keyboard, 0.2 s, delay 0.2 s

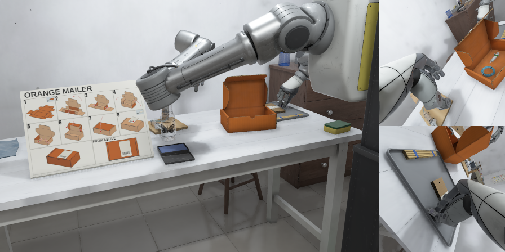R 484 486 1739, -21 93 31, -83 0 -56, 3, tips 16 36 135, 26 55 136, 7 55 136, -12 51 132. L 29 300 1400, 3 99 13, -19 14 -97, 59, tips 12 -13 134, 25 -88 135, 7 -88 135, -12 -89 131. Base. Camera 1263, -1 32 95, 100 3 0

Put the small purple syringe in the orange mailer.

R> a3 s2 e2 x3 L> x1
